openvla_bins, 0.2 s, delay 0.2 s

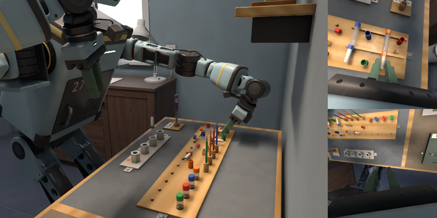R -157 -46 607, 12 86 50, -15 51 -84, 26. L 244 86 1025, -46 76 46, 41 -28 87, 16. Base. Camera 414, -2 -95 -30

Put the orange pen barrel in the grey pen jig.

128 128 128 128 128 128 60 128 128 128 128 128 128 0 128 128 128
